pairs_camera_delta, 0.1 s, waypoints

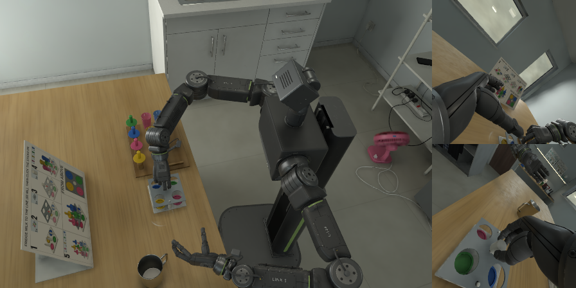R -196 157 1362, -7 63 77, 21 77 -60, 17, tips 13 24 104, 20 53 105, 5 53 105, -9 35 47, -18 35 43. L -85 293 1089, -46 -71 53, 88 -31 35, 81, tips 13 10 103, 18 -89 104, 3 -90 105, -11 -90 102, -24 -88 86. Base. Camera 1260, 8 -63 -77

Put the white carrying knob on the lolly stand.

R: position x=-2 y=+1 z=+2 rotation rx=+0.1 ry=+0.3 rz=+0.3 grip=-15 thumb thumb_x=+1 thumb_y=+11 thumb_z=-3 index index_x=-1 index_y=-7 index_z=-2 middle middle_x=+1 middle_y=-3 middle_z=-1 ring ring_x=+0 ring_y=+0 ring_z=+0 little little_x=+1 little_y=-1 little_z=+1 | L: position x=+0 y=+0 z=+0 rotation rx=-0.5 ry=-0.4 rz=+0.3 | base forward=+0 left=+1 turn_left=+0.0
